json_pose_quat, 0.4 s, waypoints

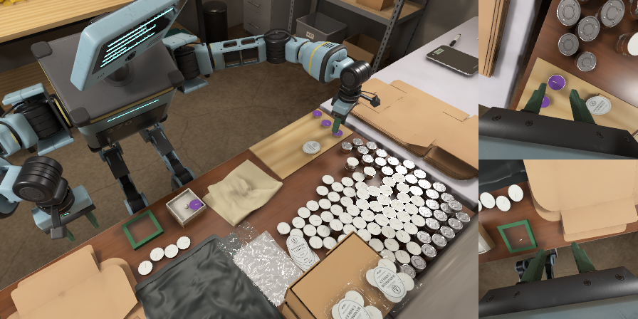R 464 -275 121, 0 -1 -100, 1 -100 1, 50. L 561 588 60, -1 0 -100, 26 -97 0, 46. Base. Camera 988 -159 789, -53 38 -76, 60 80 -2
{"right": {"position": [0.464, -0.275, 0.121], "rotation": [0.003, 1.000, 0.004, -0.001], "gripper": 0.050}, "left": {"position": [0.561, 0.588, 0.060], "rotation": [0.002, 0.992, 0.130, -0.005], "gripper": 0.046}, "base": [0.000, 0.000, 0.000]}

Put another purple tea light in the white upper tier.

{"right": {"position": [0.464, -0.274, 0.121]}, "left": {"position": [0.562, 0.594, 0.050], "rotation": [0.002, 0.991, 0.134, -0.005]}}
